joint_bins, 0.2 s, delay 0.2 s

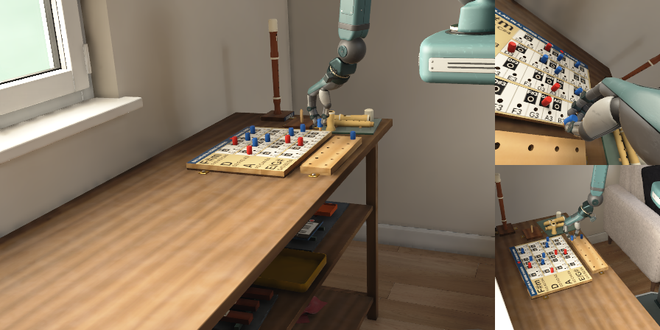R joints 22 52 121 -30 0, 517 -164 871, 0 0 -100, 93 -37 0, 7, tips 15 35 124, 24 58 126, 6 57 125. Torso joints 764. Base. Camera -202 1444 1318, 49 -81 -31, -86 -50 -7

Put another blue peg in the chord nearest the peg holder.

128 136 121 127 128 0 128 128 128 128 128 128 128 128 128 128 128 128 128
